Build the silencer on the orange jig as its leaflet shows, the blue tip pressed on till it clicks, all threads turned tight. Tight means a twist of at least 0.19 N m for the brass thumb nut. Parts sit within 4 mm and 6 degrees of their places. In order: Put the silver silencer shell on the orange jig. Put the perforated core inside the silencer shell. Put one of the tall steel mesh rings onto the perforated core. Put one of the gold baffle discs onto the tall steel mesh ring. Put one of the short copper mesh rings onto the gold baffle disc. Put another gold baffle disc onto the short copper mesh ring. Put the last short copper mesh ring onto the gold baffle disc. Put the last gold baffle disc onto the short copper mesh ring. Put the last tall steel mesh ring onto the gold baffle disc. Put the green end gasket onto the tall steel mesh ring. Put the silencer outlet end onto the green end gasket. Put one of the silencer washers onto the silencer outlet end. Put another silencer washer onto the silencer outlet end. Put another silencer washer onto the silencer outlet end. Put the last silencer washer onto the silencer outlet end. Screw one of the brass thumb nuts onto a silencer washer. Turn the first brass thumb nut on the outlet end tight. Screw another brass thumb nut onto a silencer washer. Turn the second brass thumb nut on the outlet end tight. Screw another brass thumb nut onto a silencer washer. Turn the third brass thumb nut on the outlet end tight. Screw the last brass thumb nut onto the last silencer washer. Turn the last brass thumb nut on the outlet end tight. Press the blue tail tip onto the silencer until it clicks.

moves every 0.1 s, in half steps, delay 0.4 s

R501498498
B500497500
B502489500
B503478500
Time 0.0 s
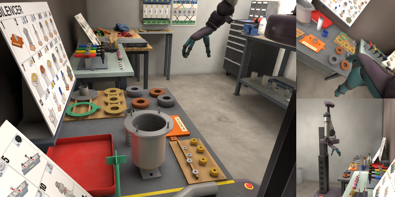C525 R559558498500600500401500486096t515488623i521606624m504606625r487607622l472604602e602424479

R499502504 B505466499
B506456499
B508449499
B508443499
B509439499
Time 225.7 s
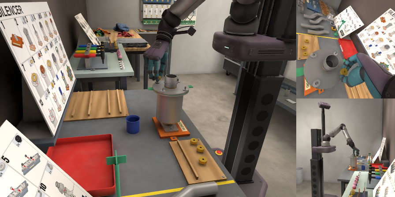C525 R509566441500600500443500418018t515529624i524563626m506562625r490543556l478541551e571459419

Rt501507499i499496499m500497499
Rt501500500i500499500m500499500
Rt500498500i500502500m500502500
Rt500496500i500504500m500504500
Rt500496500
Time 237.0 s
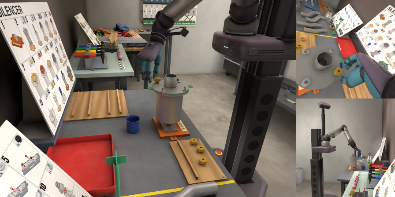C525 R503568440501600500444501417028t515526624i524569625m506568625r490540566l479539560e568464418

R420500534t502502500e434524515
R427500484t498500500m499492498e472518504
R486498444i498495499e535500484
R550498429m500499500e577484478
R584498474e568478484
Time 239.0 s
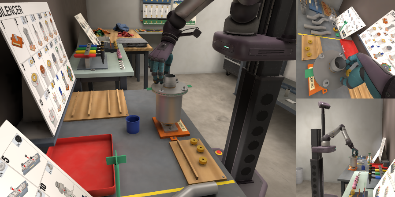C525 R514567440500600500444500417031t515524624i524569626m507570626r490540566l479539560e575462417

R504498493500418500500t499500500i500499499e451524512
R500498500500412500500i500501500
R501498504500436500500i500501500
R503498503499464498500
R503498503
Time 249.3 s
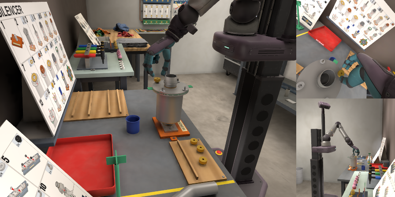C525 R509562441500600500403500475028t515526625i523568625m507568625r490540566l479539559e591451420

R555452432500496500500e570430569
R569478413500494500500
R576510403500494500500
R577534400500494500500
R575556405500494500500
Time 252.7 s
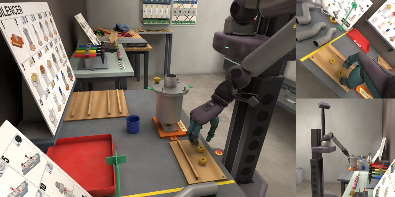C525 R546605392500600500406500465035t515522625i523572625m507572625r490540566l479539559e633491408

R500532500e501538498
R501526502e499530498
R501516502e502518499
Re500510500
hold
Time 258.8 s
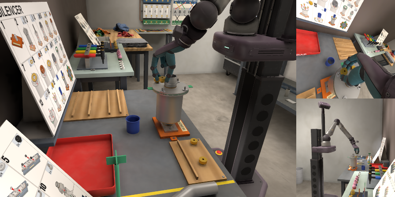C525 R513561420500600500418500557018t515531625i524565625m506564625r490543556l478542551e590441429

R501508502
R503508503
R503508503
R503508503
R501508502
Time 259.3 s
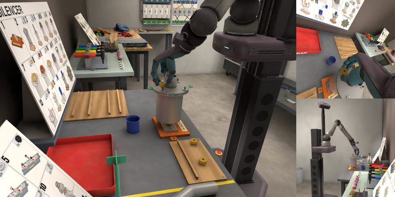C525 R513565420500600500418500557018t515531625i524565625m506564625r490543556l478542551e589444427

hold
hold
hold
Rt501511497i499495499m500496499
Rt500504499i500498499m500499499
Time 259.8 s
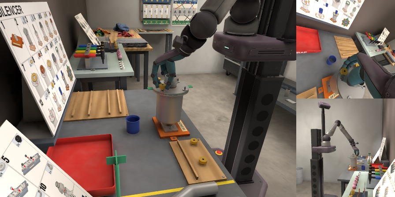C525 R513567420500600500418500557018t514531625i524565625m506564625r490543556l478542551e589445426

Rt500499500i500501500m500501500
Rt500497500i500503500m500503500
Rt500496500i500504500m500504500
hold
Rt501496500i500500501m500501500r500499502l500499501
Rt501498500i500499500r500498506l500499504
R502498508r500498506l500499503
R499498534r500498504l501499505
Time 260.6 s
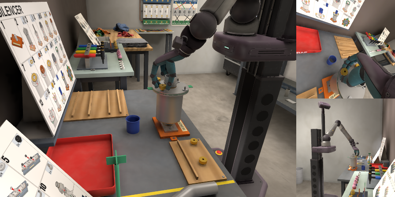C525 R513567420500600499418500557026t514527625i524568625m506568625r490543556l478542551e588445425

R492496552r500500504l500500503
R470496517l500500503
R454498463t501502499r500500502
R483500426t502504499r500500502
R528500425t507506499l501500501
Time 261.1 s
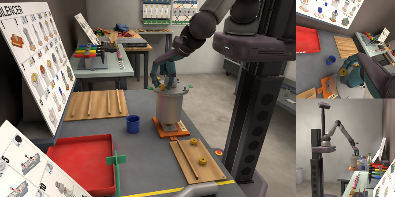C525 R513567422500600500418500557029t515524625i524568625m506568625r490540562l478540556e588445426

R568498484t506508499
R577498549t501502500l500499501
R531498585t499499500l500499501
R478500575m499493498
R436500516m500498500
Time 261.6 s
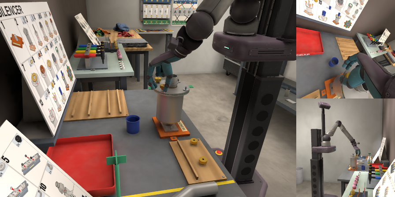C525 R511567415500600500418500557028t515525624i524568625m506568625r490540566l479540558e586447424

R426500455
R473500422e477520486
R528498425t506502501e516508489
R569498486t507506500e544488500
R577498549t502502500e551476512
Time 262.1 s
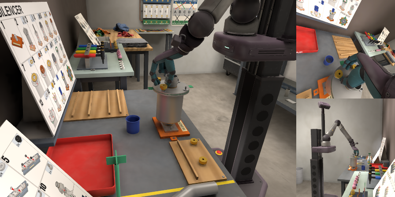C525 R511567424500600500418500557029t512524624i524568625m506568625r490540566l479539559e588444426

R531498585m499497499e519480515
R479500577t499499500m498494498e479494512
R437500518
R427500457m500499500
R473500422m501500500
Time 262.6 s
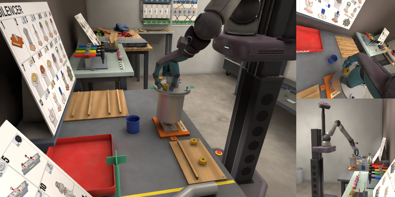C525 R517567419500600499418500557030t516526624i524570625m507572627r490540566l479539559e590445425

R527500428t505503500
R569498486t506506500
R577498549t501502500
R531498585m499497499
R479500577t499499500m498494499
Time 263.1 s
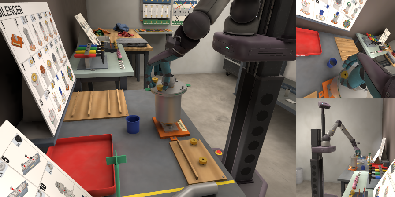C525 R508567417500600500418500557030t513523624i524568625m506568625r490540566l479539559e585446425

R437500518
R427500457
R473500422e477520486
R528498425t506502500m500501500e515508487
R569498486t507505500e544488500
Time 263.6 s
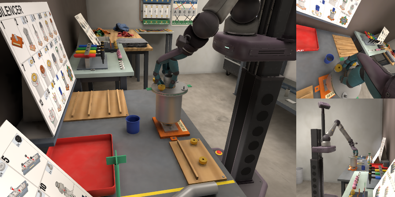C525 R514567425500600499418500557028t515526624i524568625m506568625r490540566l479539559e590444426

R577498549t502502500e551476512
R531498585m500496499e519480515
R478500575t499500500m499492498e479494512
R437500518m500497500
R427500457
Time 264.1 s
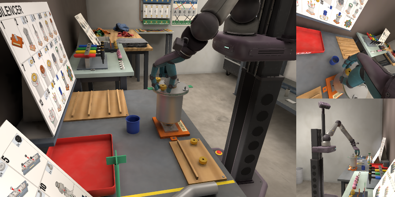C525 R514567415500600499418500557031t516525624i524568625m507575627r490540566l479539559e588446425

R473500422m500501500
R526498426t506502500
R569498486t507505500
R575498551t502501500
R531498585
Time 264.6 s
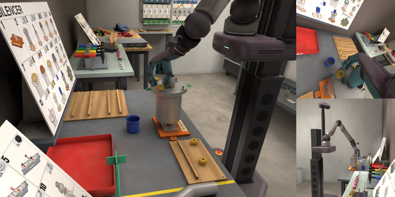C525 R509567421500600500418500557031t508522624i524568625m506568626r490540566l479539559e585445426

R479500577t499500500m499493499
R436500516m500497500
R427500457m500499500
R473500422m500501500
R528498425t506502500e515508487
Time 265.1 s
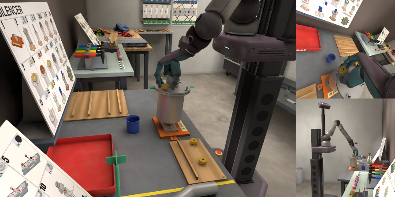C525 R517567423500600499418500557029t516525625i524569625m506569625r490540566l479539559e591444426

R569498486t507505499e542488500
R577498549t502502500
R531498585t499500500
R479500577m499493498
R437500518m500497499
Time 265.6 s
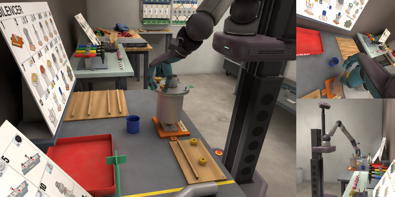C525 R511567415500600500418500557029t515525625i524568625m506568625r490540566l479539559e585447425

R427500457m500499500
R473500422
R526498426t506502500
R569498486t508505500
R577498550t502502500
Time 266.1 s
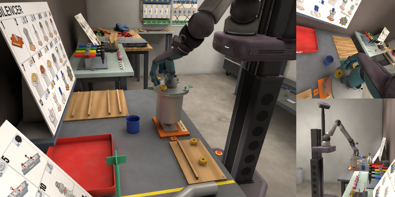C525 R511567424500600500418500557029t511524624i524568625m506568625r490540566l479539559e587444427

R531498585
R479500577t499500500
R436500516e447510503
R427500457e442522494
R473500422e476520488
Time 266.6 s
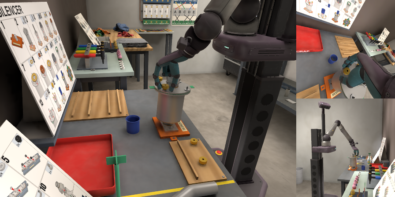C525 R517567419500600500417500556030t516526624i525570625m507572626r490540566l479539559e590445425

R526498426t506502500
R569498486t507505500
R577498549t501501500
R533498584
R479500577m499494498
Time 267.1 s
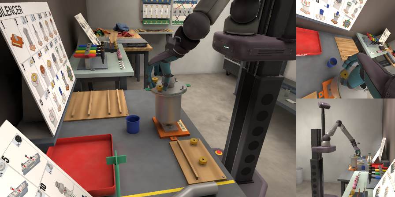C525 R508567417500600500418500557030t513523625i524568625m506568625r490540566l479539559e584446426

R437500518
R427500457
R474500424m500501500
R527498428
R567498487t506505499
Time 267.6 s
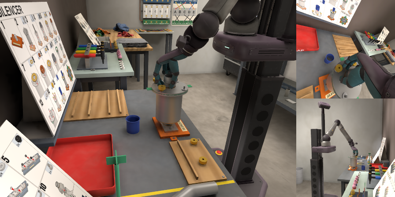C525 R514567425500600499418500557028t515525625i524568625m506568625r490540566l479539559e589443427

R575498545t501502499
R532500553
R485504527t499499500m499493499
R466504504
Rm500499500e475506501
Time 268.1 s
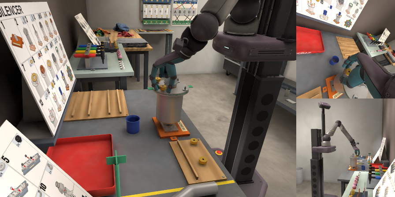C525 R514567415500600499418500557030t516526624i524568625m507574626r490540566l479539559e587446425

Ri499498500
hold
hold
hold
Ri500501500
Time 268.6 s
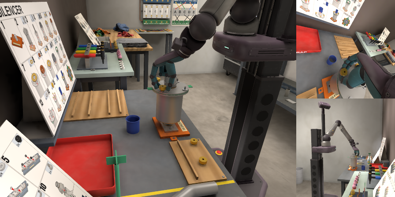C525 R513568420500600500418500557028t515525624i524568625m506568625r490540566l479539559e587445425

R499498519
R499496548
R484494538
R459496487t500503500
R466498439t501504500
R506498419t505507500
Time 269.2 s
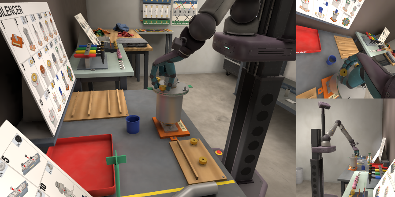C525 R512568421500600500418500557029t515524624i523568625m506568625r490540566l479539559e587445426

R551498452t508508500
R580500518t504504500
R557498569t500500499
R505500588t499498500
R454500549i500497500m499495499
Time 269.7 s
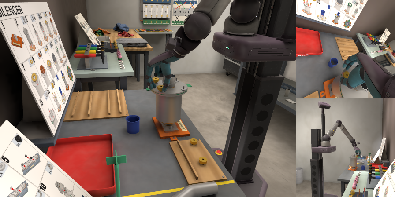C525 R509567416500600500418500557029t514525625i523569625m506568625r490540566l479539559e584446425

R423500485m500499500e439516497
R448500434i500499500e457522489
R501498416t503502500e496514487
R551498452t508505500
R581500520
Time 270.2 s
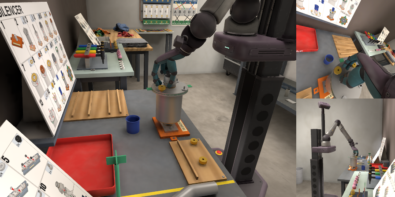C525 R512567425500600499418500557029t514524624i524569626m506568625r490540566l479539559e588444427

R556498571t501501500
R505500588t499500500
R454500549m499495499
R424500482m500499500
R448500436
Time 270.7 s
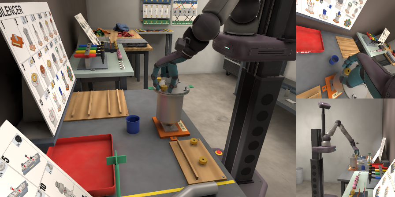C525 R515567417500600500418500557030t516526624i524568626m508574627r490540566l479539559e588445425

R501498418
R551498452t508504500
R581498520
R556498569t501501500
R505500590e494484516
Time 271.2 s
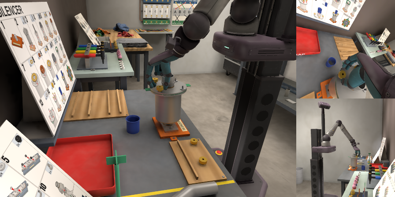C525 R508568419500600500418500557032t509521625i524568626m507568625r490540566l479539559e583446426

R454500551m499494498e459500510
R423498485m499499500e439518499
R448500434e461524488
R501498416m500501500e499516484
R550498450t509503500e535500490
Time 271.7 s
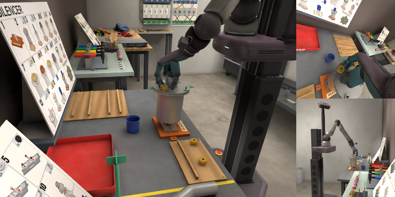C525 R516567424500600499418500557028t516526625i524569626m507568626r490540566l479539559e590444426

R578500519e553482503
R556498571t501501500e537476514
R506500592t499500500m499494499
R454498549m499495499
R424500482m500499500
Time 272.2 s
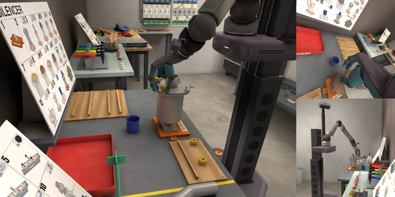C525 R513568415500600500418500557030t515525624i524568626m507571626r490540566l479539559e585446425

R448500434
R501498418
R551498448t511502501
R578498519t506503500
R557498554t501501500
